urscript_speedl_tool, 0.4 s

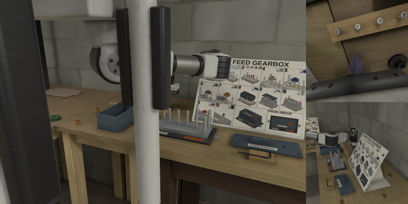R 67 385 1110, 0 100 0, -91 0 42, 0. Base. Camera 399, 0 31 95, 100 1 0

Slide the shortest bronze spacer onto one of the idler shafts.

speedl(in_tool([-0.033, 0.000, -0.045, 0.00, 0.00, 0.00]), a=5)
rq_move(179)
set_base([0.000, 0.000, 0.000])
